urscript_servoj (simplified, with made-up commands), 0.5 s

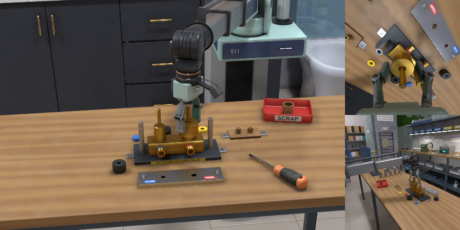R joints 23 97 196 196 0 -97 108, 831 -327 95, 0 0 -100, 76 -65 1, 63. Torso joints 503. Base. Camera 2130 -461 798, -89 6 -46, 8 100 -2
servoj([0.3950, 1.6998, 0.196, 0.196, -0.0029, -1.6950, 1.8891])
rq_move(87)
set_torso([0.503])
set_base([0.000, 0.000, 0.0000])

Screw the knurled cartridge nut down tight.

servoj([0.3959, 1.6998, 0.197, 0.197, 0.0003, -1.6974, 0.5746])
